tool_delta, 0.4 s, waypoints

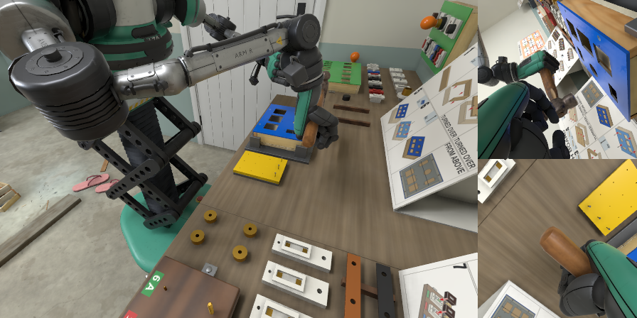R 199 263 375, 83 50 -23, -48 87 15, 0, tips 16 65 97, 21 41 63, 5 39 63, -9 35 62, -18 29 67. L 179 232 649, 90 19 -39, 40 0 92, 2, tips 17 -34 106, 18 -60 108, 7 -43 74, -10 -41 66, -21 -39 60. Base. Camera 1185, -1 62 78, 100 2 0

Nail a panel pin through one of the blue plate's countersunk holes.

R500499498500498503500t505517474i500500502m502499499r500502494l502499498 L529351511477497496499t500500500i500500500r500500500l500500500 B500500500
